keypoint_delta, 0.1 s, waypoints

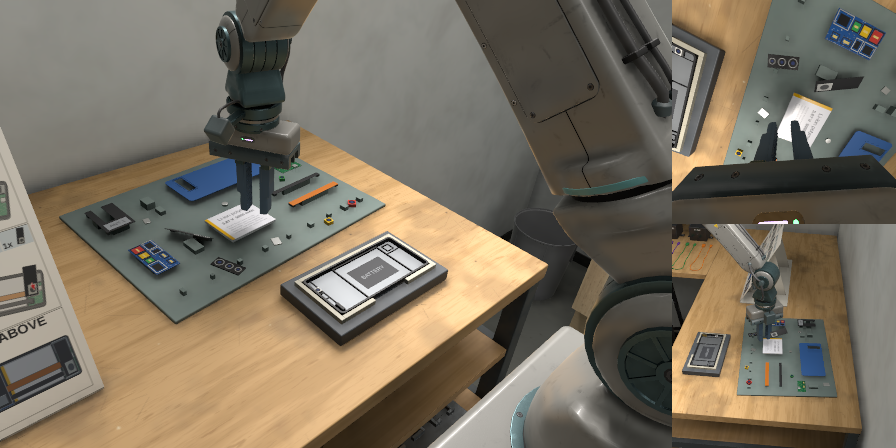R -84 418 659, 0 100 -1, -96 1 27, 18. Camera 479, 4 56 83, 100 -7 0

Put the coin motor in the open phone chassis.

R467503542500500508498500495
